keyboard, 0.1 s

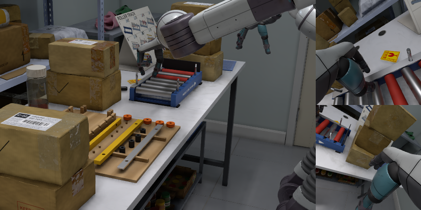R 447 450 2032, 0 100 0, -80 0 60, 119, tips 21 -14 152, 30 130 154, 6 130 155. L -25 537 1887, -3 100 1, 96 4 -27, 17, tips 21 -31 153, 23 -83 155, 9 -54 87. Base. Camera 617, 1 34 94, 100 -3 0

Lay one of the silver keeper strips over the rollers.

L> r10 s1 thumb 0 -1 0
